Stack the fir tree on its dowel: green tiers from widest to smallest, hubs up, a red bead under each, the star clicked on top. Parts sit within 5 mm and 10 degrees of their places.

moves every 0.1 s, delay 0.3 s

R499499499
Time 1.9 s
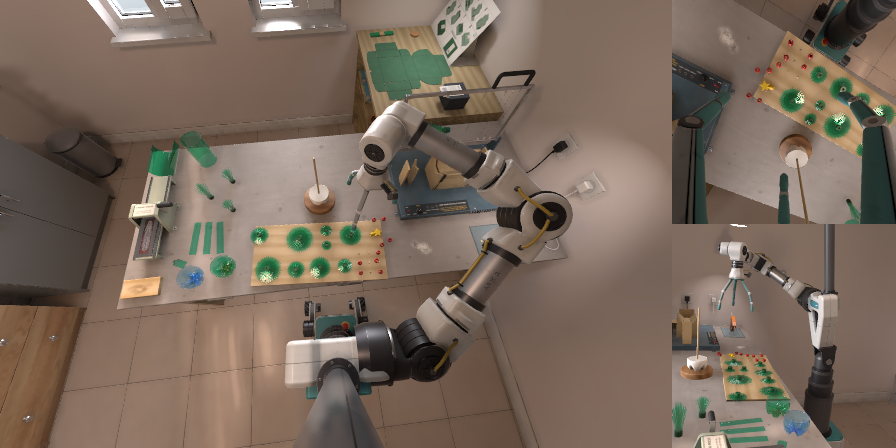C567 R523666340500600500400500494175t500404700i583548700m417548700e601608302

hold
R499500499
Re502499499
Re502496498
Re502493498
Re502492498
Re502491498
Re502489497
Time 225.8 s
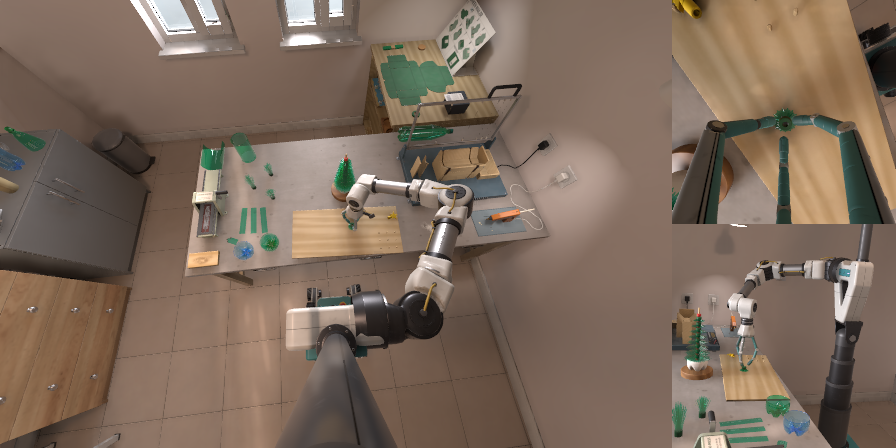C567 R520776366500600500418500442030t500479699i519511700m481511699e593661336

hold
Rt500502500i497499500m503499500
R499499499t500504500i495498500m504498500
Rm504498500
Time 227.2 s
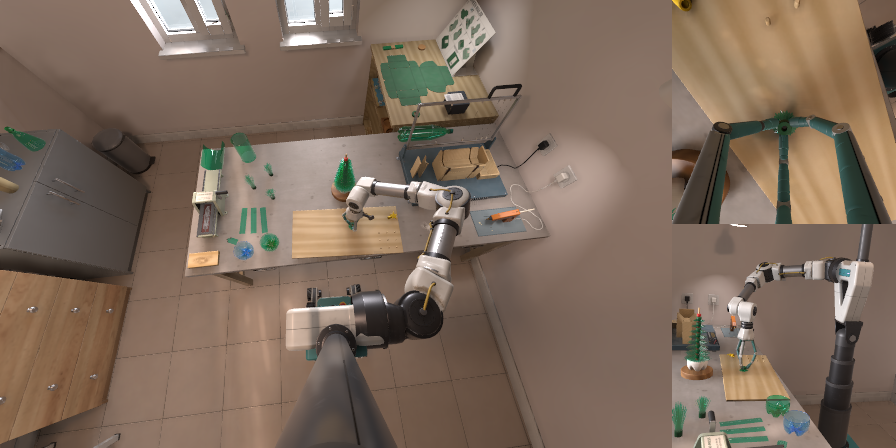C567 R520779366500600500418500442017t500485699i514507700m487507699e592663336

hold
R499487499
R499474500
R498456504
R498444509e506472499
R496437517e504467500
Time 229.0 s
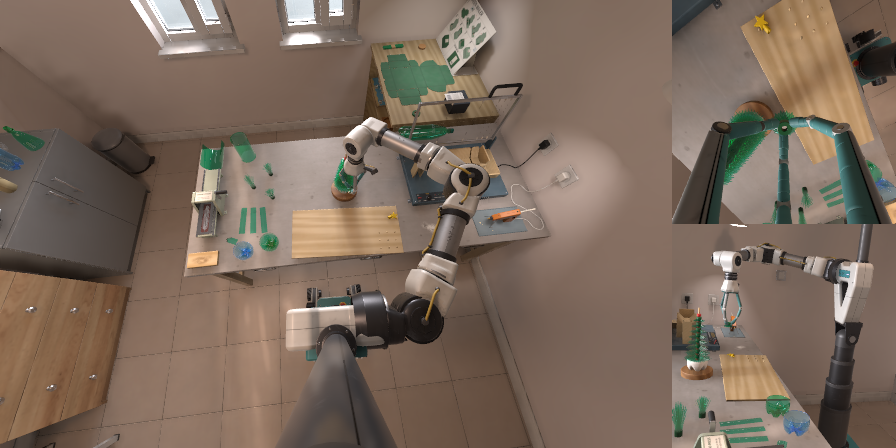C567 R516715391500600500418500442017t500486698i513507699m487507699e586633338

R489462552
R488479555
R489495552
R492510537
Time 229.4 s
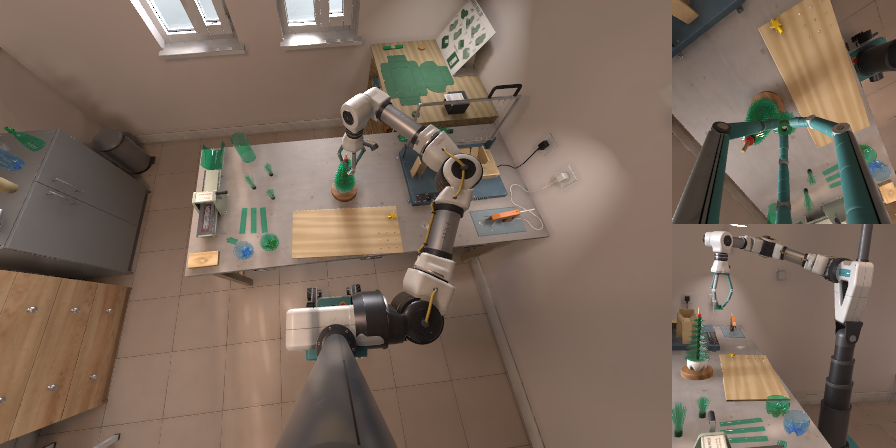C567 R513698405500600500418500442017t500486698i513507699m487507699e574628342

R496518521
R499516508
hold
R500502499
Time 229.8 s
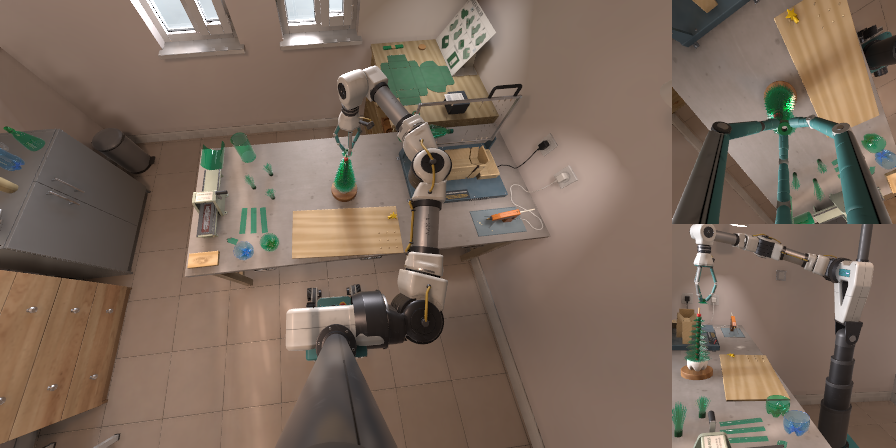C567 R511696421500600499419499442017t500486698i513507699m487507699e559631346

Rt500508498m515495495
R499500498
hold
R499500498
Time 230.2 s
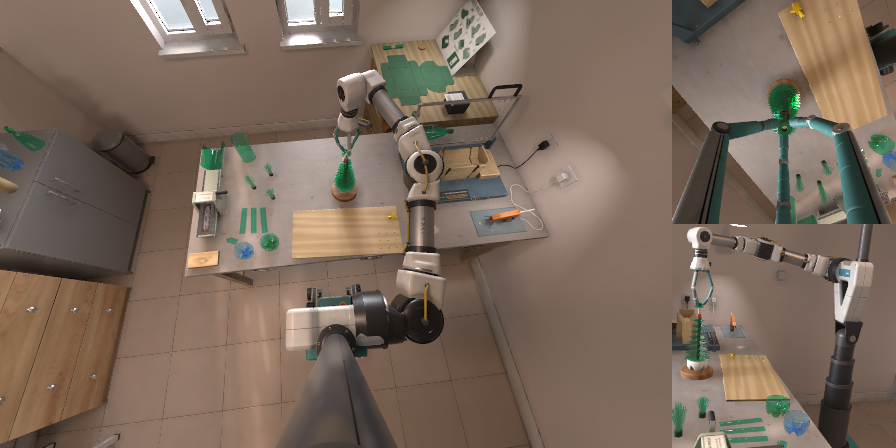C567 R511700422500600500418500442017t500486698i513507699m487507699e559632346

R499502498
R499503498
R499505498
R499505498
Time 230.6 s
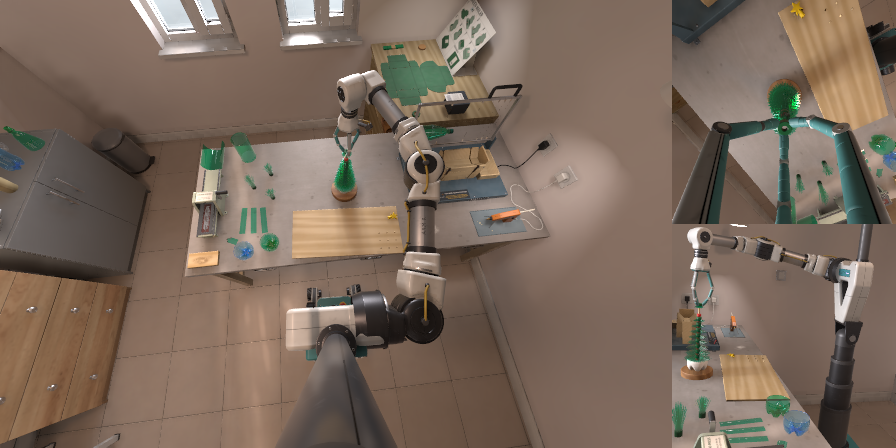C567 R511700422500600500418500442017t500486699i514507700m487507699e559632346

R499505498
R499504498
R499504498
R498504498
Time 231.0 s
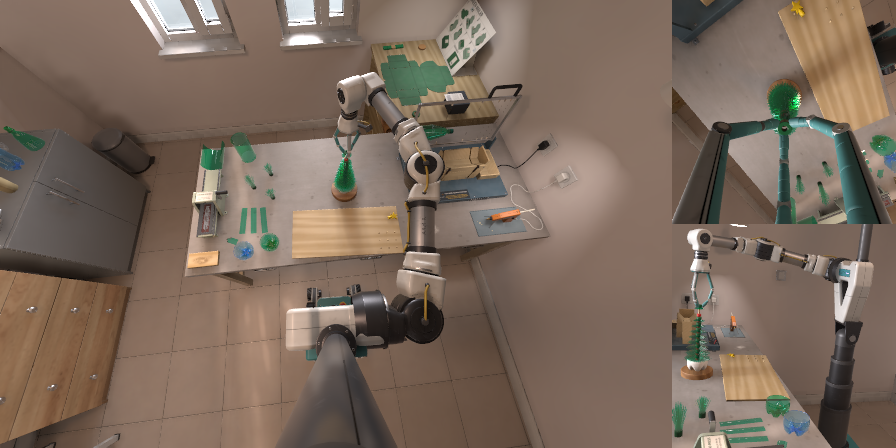C567 R511702422500600500418500442017t500486699i514507700m487507699e559633346

hold
hold
R499499498
Rm514494495
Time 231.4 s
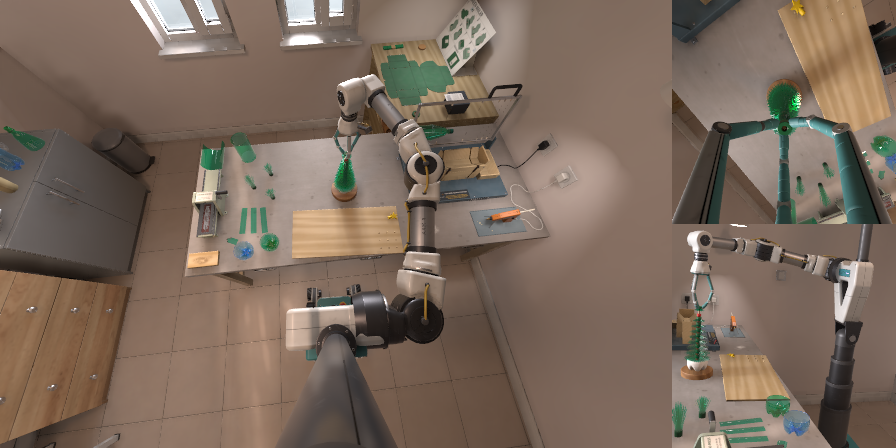C567 R511704422500600500418500442017t500486699i514507700m487507699e559634346

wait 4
R499498497
hold
hold
hold
R499503498
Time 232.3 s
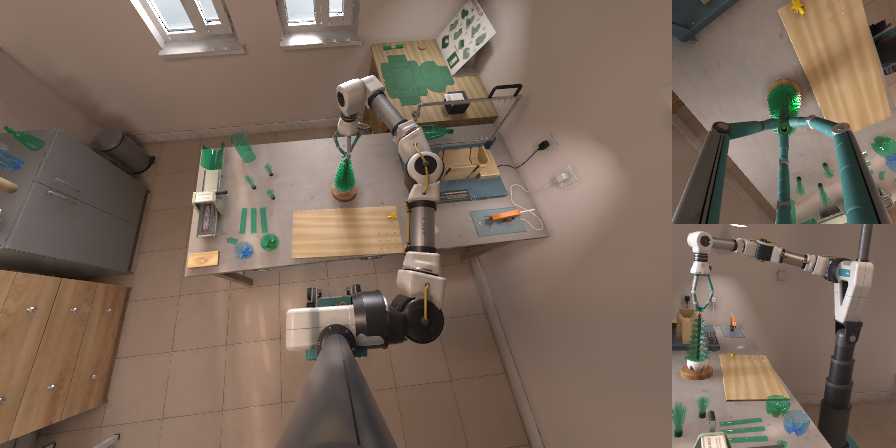C567 R511704422500600500418500442017t500486699i513507699m487507699e560634346

R499508498
R499512498
R499512498
R499508498
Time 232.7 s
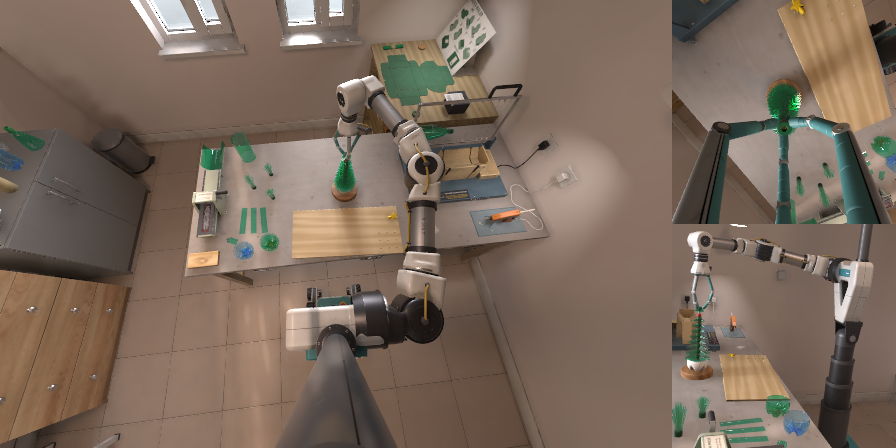C567 R511705422500600500418500442017t500485699i513507699m487507699e560635346

Rt500506498i488495496m510496497
Rt500502499i496498499m504498499
Rt500499500i501500500m500501500
R499498498t500499500i502500500m499501500
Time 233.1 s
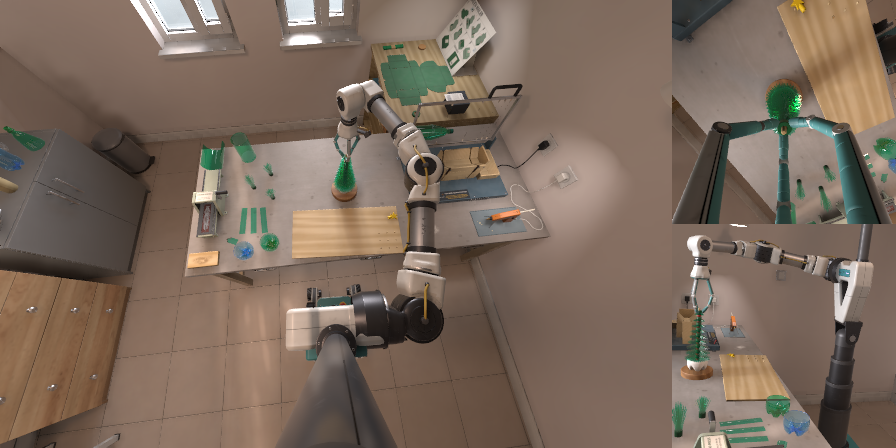C567 R511709422500600500418500442017t500485699i513507699m487507699e560636346

Rt500499500i502501500m499502500
Rt500498500i502501500m499502500
Rt500496500i503502500m497502500
hold
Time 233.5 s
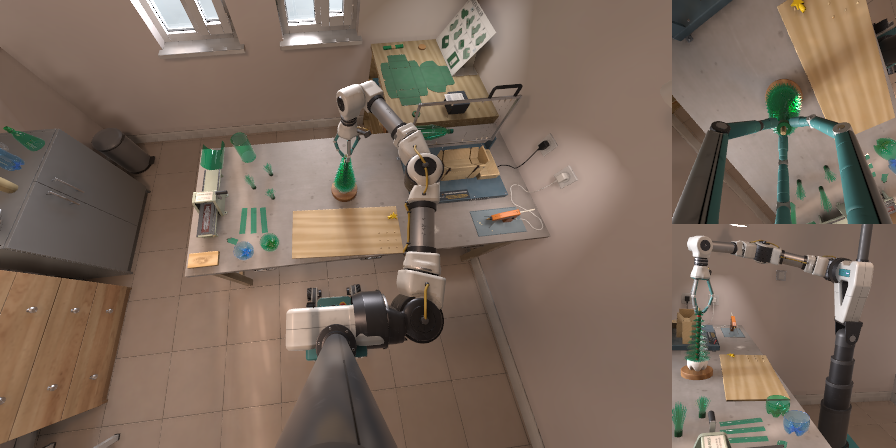C567 R511709422500600500418500442021t500483699i515508700m485508700e560636347

Ri502502500m498501500
R499497498t500498501i503502500m498502500
R500488495t500494501i505504500m495504500
R501481488i505503500
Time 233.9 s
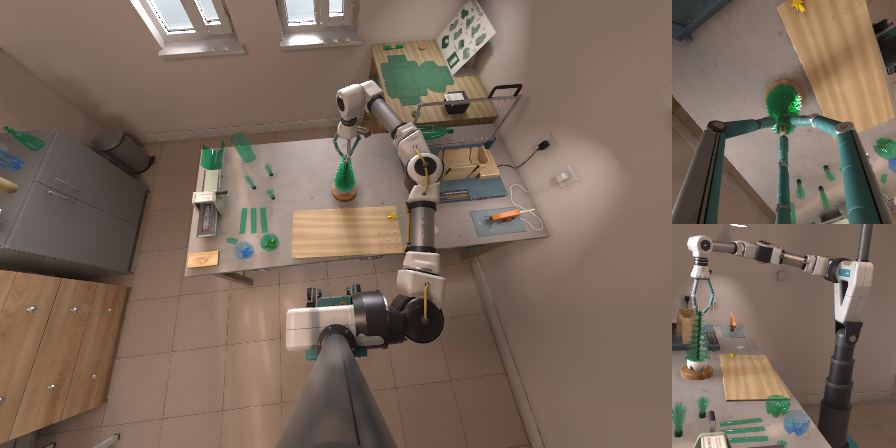C567 R511708422500600500418500442028t500479699i518509700m482510700e560636347

R504481472t500496500
R510490457
R522507454500500501500
R535524459500501502500
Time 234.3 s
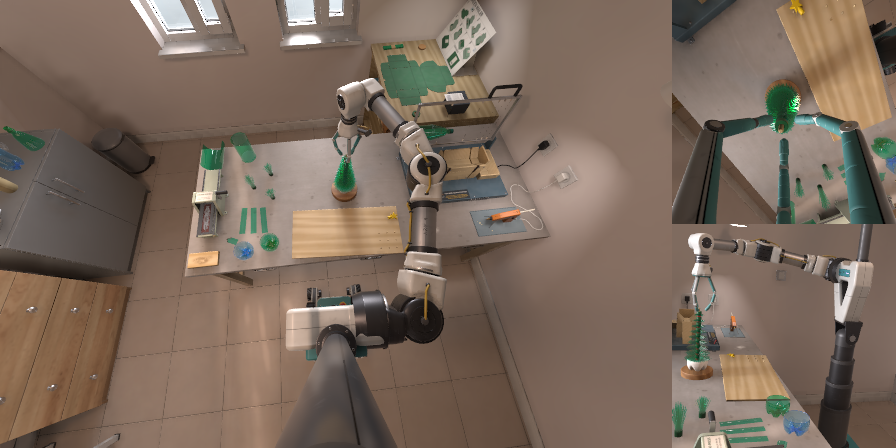C567 R511704418500600500418500442040t500474700i523513700m477513700e564633345

R544537469499501503500
R547544475499501503500e553521480
R548546479500501503500e550522478
R547546480500501503500e547522476
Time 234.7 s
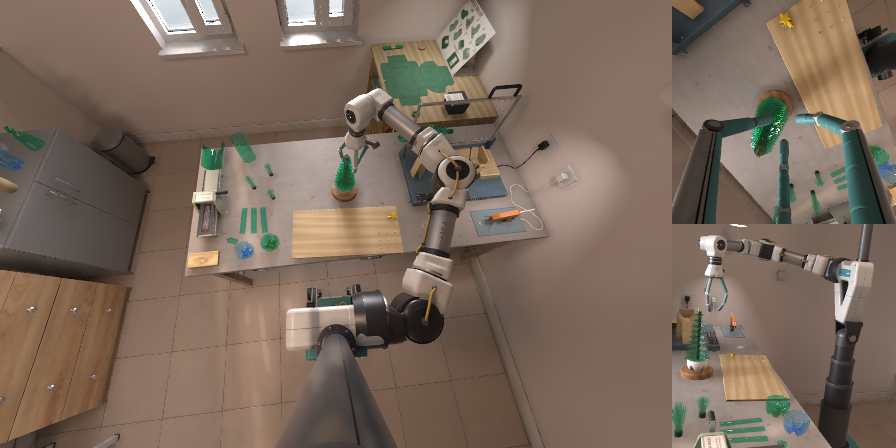C567 R521710405498600501418499443041t500473700i523513700m477513700e584634340

R547545480500501503500e545522474
R548546480500501503500
R548546480500501503500
R548545480501501503500
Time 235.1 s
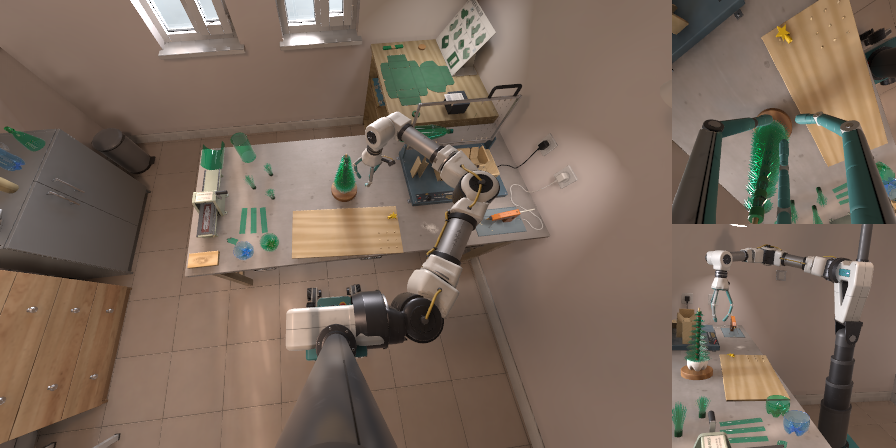C567 R537726399495600501418496444041t500473700i523513700m477513700e600641332

R548545480501502503500
R548545480501501503500
R549546480500501503500
R548546480500501503500
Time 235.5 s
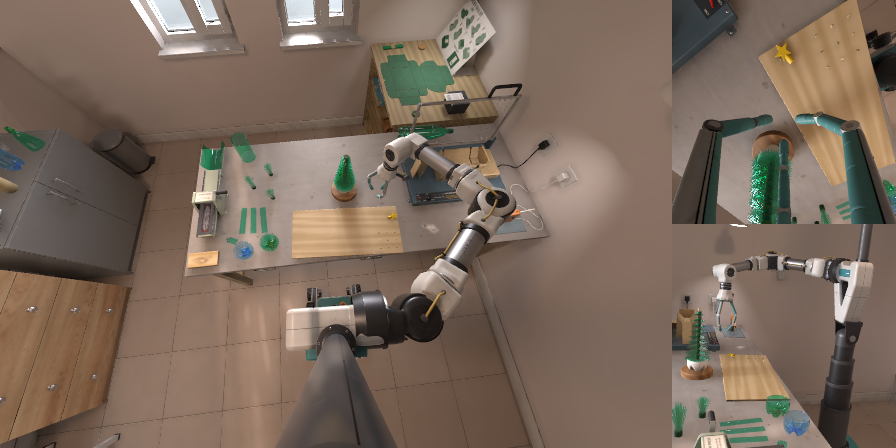C567 R553741392491600502417494445041t500473700i523513700m477513700e612649322

R546545479
R542543479501501502500
R534536482e514511480
R525527485
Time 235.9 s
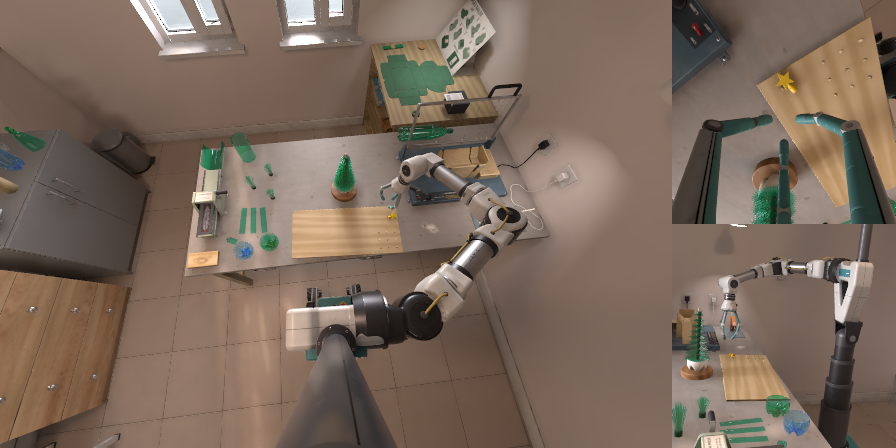C567 R569757386488599502416491446041t500473700i523513700m477513700e621656312

R514515491
hold
hold
hold
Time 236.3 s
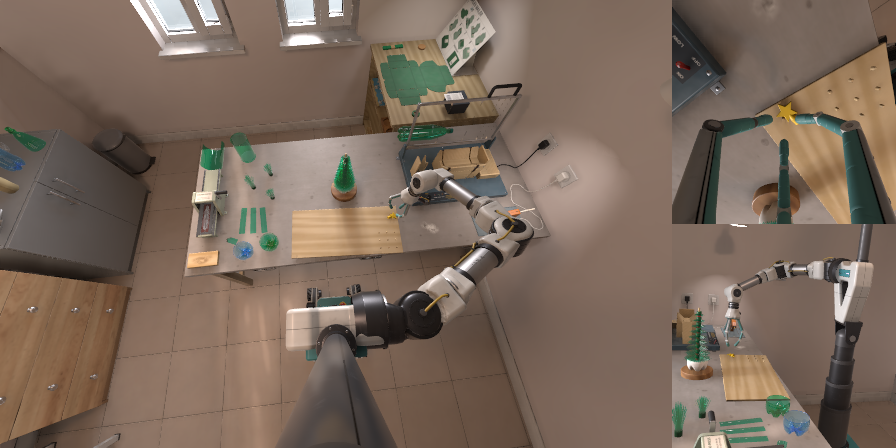C567 R577767381486599503416490446041t500473700i523513700m477513700e624658307

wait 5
R499498500
hold
hold
hold
R498500499
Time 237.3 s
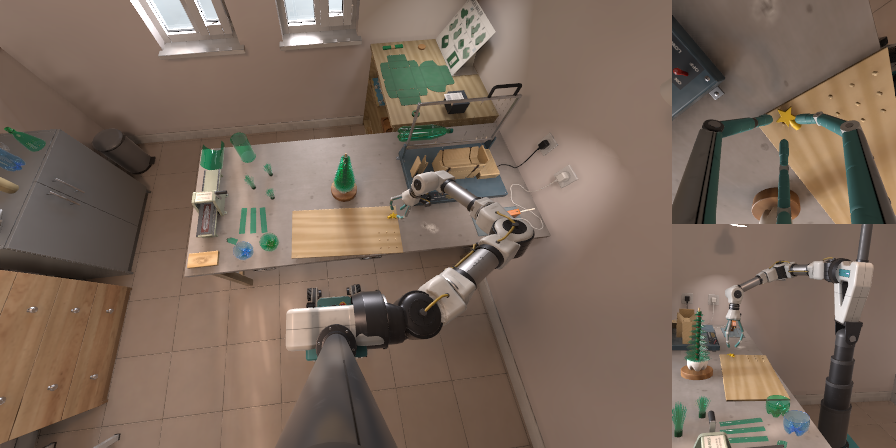C567 R579768381486599503416490446041t500473700i523513700m477513700e625658306

R497505500500500498500
R495512501499500497500
R495516501
R495517500499500498500
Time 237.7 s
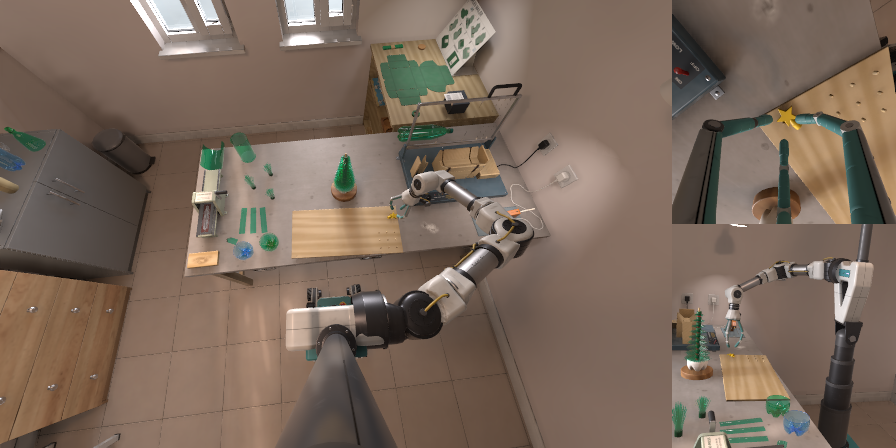C567 R578768381487599503416490446041t500473700i523513700m477513700e625658306

R496516499
R497514499
R497509499
hold
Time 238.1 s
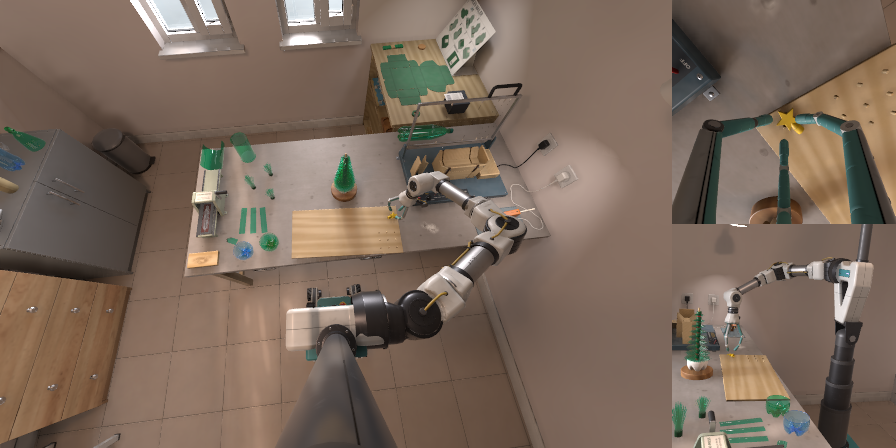C567 R577775381489599502416492446041t500473700i523513700m477513700e622661310

R499500499
hold
hold
R499500499
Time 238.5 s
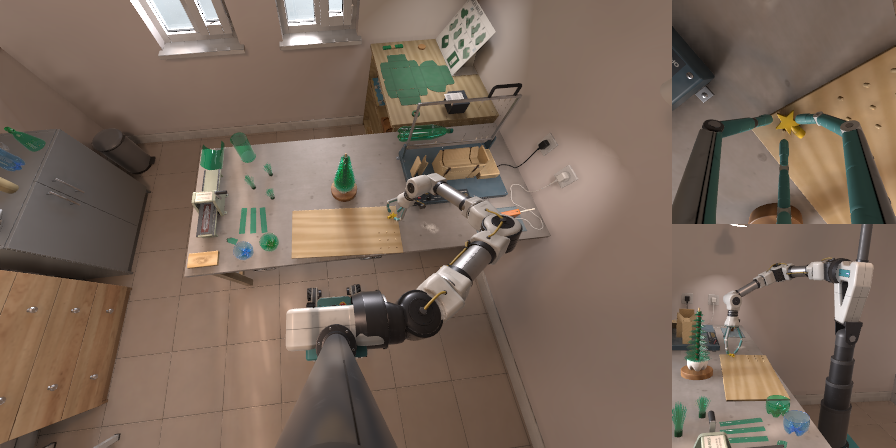C567 R577777381490599502416492446041t500473700i523513700m477513700e621662311

R499501499
R499503499
R499504499
R499503499
hold
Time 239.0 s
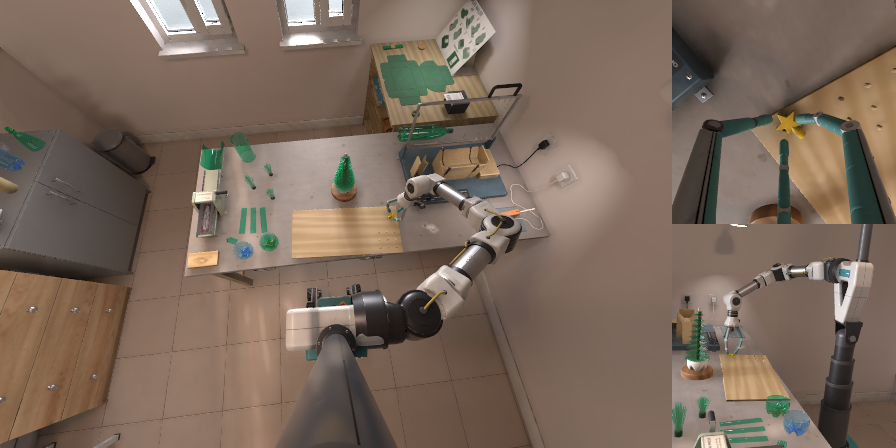C567 R577778382490599502416492446041t500473700i523513700m477513700e621662311

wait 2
Rt500506500i495497500m505497500
hold
Rt500506500m505497500
Rt500506500i495497500m505497500
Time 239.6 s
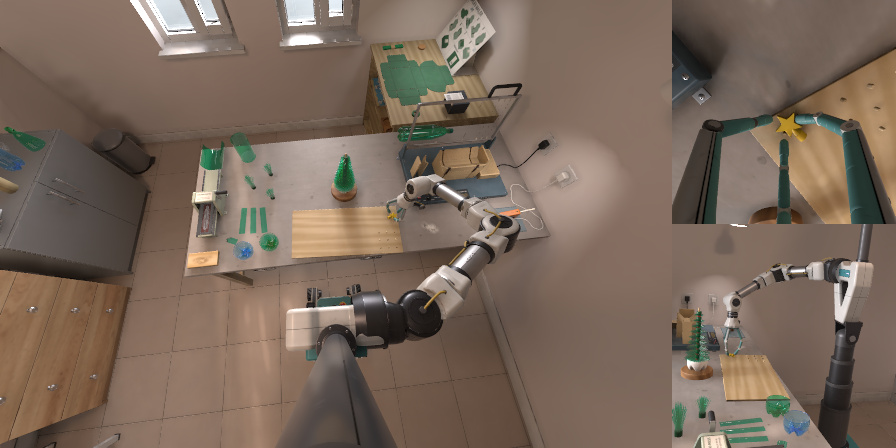C567 R577779381490599502416492446041t500473700i523513700m477513700e621663311

Rt500506500i495497500m505497500
Rt500506500m505497500
Rt500506500i500500499m505497500
Rt500507499m501499499
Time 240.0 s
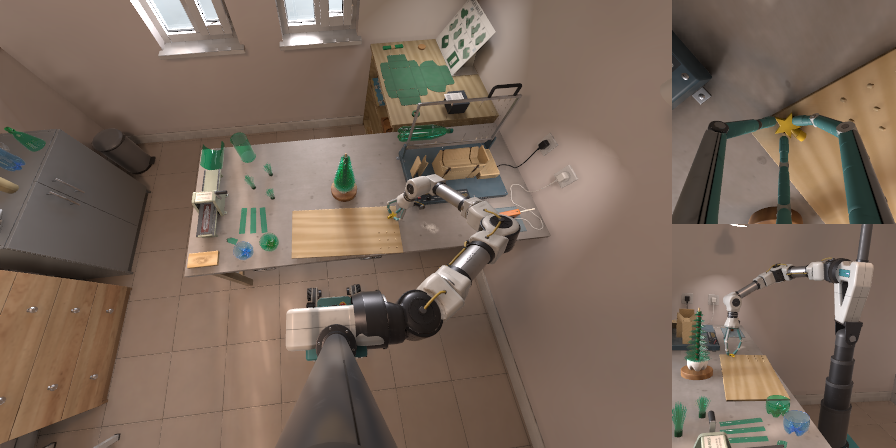C567 R577779382490599502416492446026t500482700i518510700m484510700e621663311

Rt500507499
Rt500507500
hold
Rt500506499i500499500
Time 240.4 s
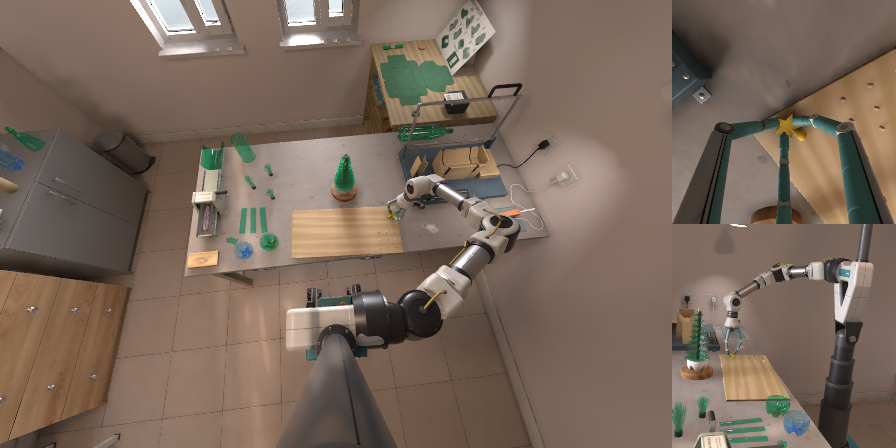C567 R577779382490599502416492446019t500488700i518511700m487507700e621663311

Rt500504499i499498500m501500500
Rt500513495i486491495m514492495
Rt500522490i473483489m526485489
Rt500528486i465478483m531482483
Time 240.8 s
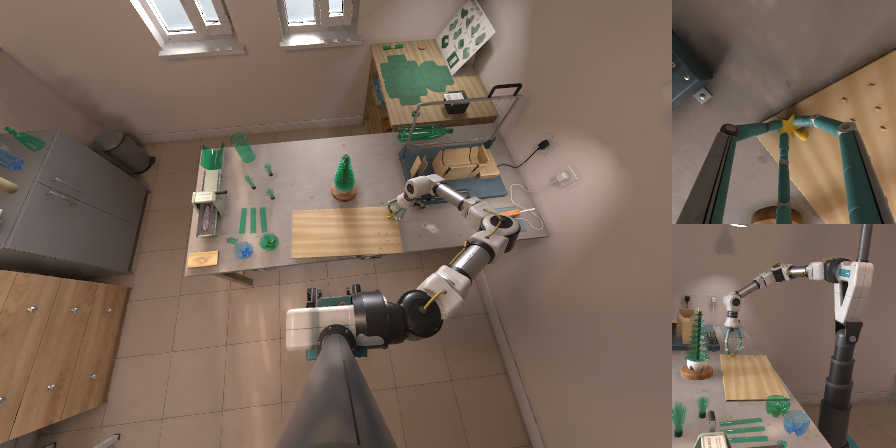C567 R577779382490599502416492446018t500492700i519512700m487508699e621663311

R499500499m528484485
Rm522486487
Rt500524489m520485489
Rm514486491
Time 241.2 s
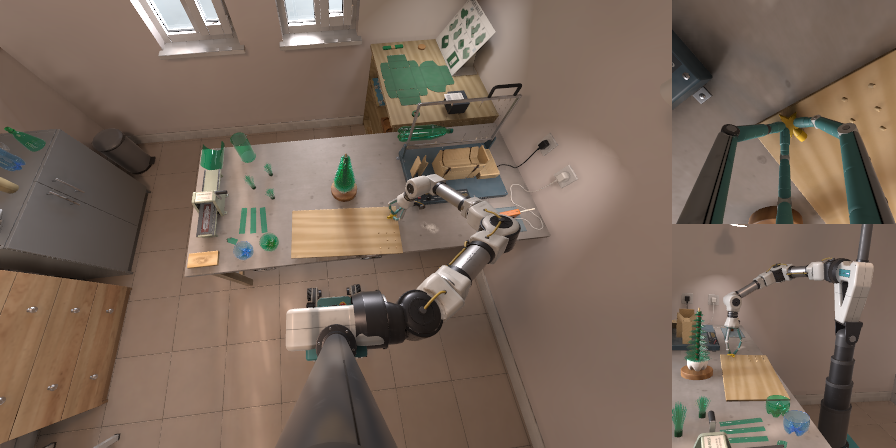C567 R577779382490599502416492446007t500497698i517514699m500504695e621663311

Rm500498501
hold
R499498499
R500489498
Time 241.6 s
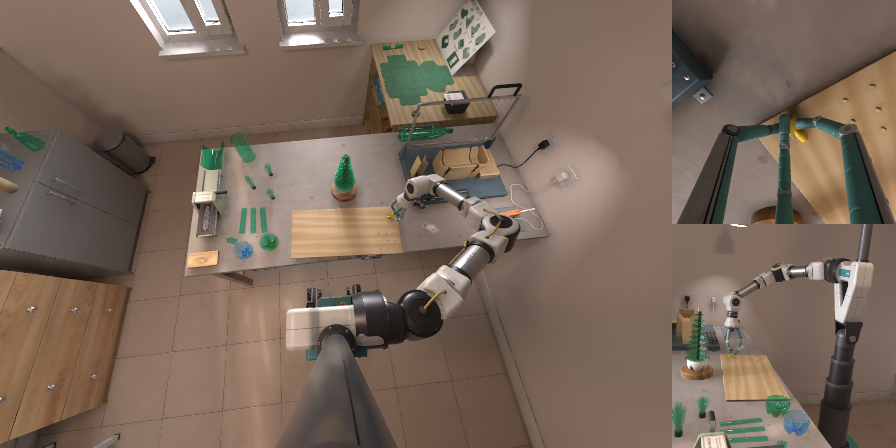C567 R577779382490599502416492446018t500499697i517517700m519490685e621663311

R501476498
R499458500t500514494i475478489m490504505
R496447501501500500500t500506498i485484494m482509510
R492452502505496499500
R491465501509492498500
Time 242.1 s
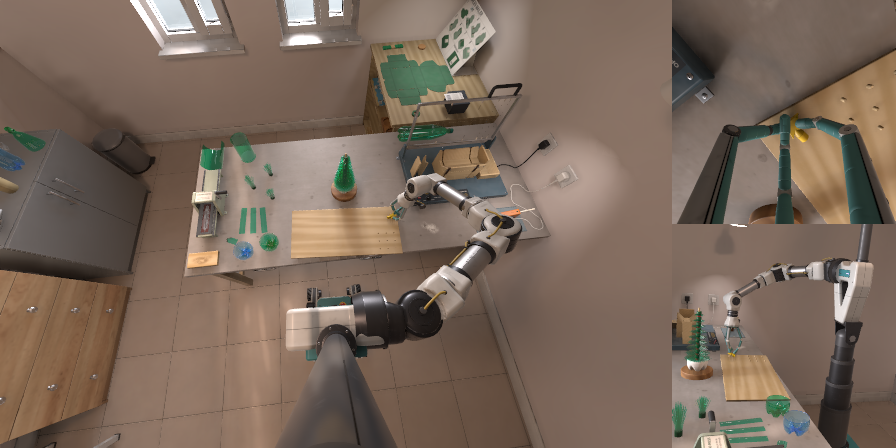C567 R577775381490599502416492446017t500500697i517517700m518491685e622660309

R489476500513488497500m487505506
R488479500515487497500e511488484
R485478501517486497500e511490483
R483476502517486497500
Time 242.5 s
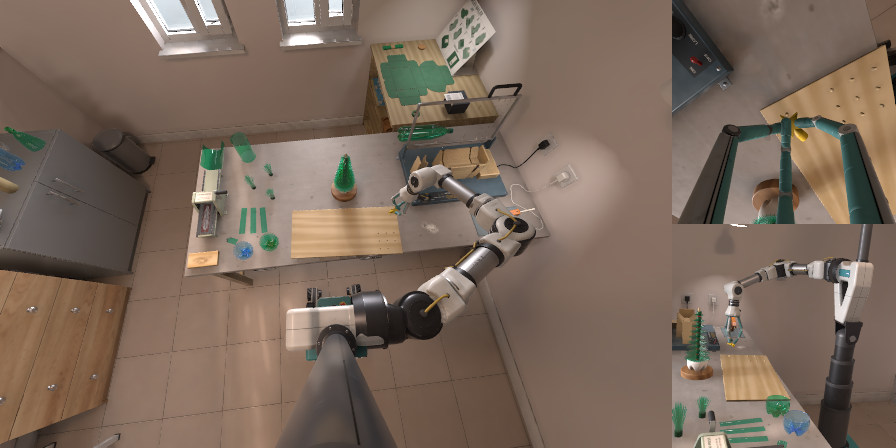C567 R575761383491599508419497441012t500497698i517515700m511498690e626655305

R482475503517486497500
R482475503516486497500
R482475504517486496500
R483475503517486496500
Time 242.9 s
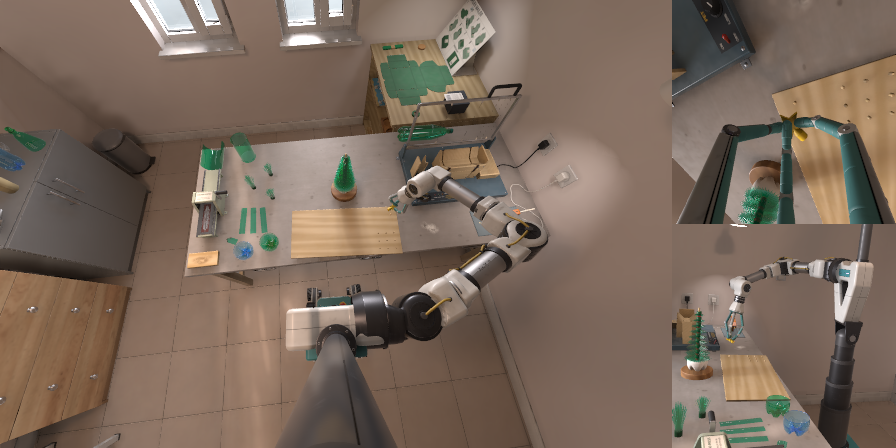C567 R571754385492596525430512430011t500497698i517515700m510499691e629652300

R483475503517486497500
R483475503516486497500
R483476504516487497500
R483476504517486497500
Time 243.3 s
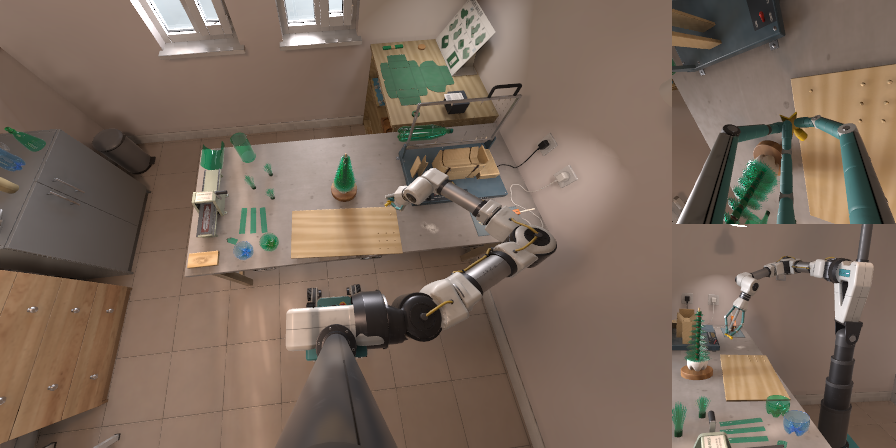C567 R565745388490590542443530424011t500497698i517514700m510499691e631651296

R483477504517486497500
R484477504517486497500
R483477504517486497500
R484477505517486497500
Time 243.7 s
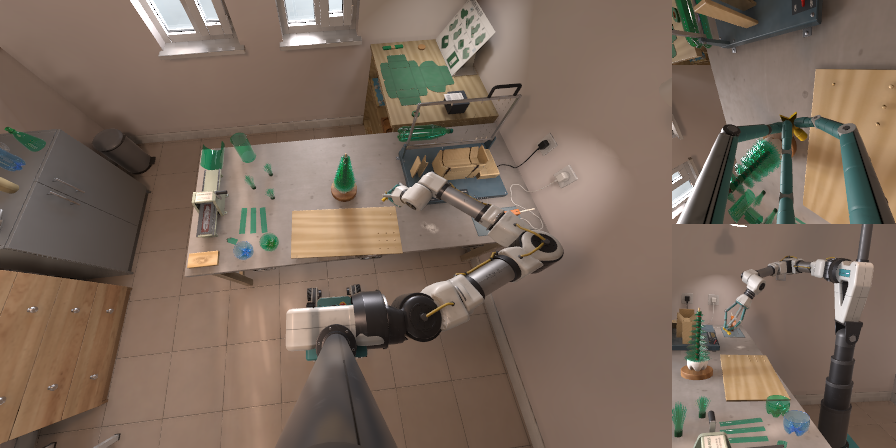C567 R560737391485581557456546423011t500497698i517514700m510499691e633651292

R483477505517486497500e504499489
R484477505517486497500e504498489
R484477505517486497500
R484477505517486497500
